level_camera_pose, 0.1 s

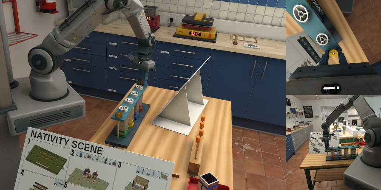R 40 562 1277, 0 100 0, -68 0 73, 29. Base. Camera 714, 3 45 89, 100 -8 0
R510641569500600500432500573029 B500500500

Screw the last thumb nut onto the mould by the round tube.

R510641569500600500435500576000
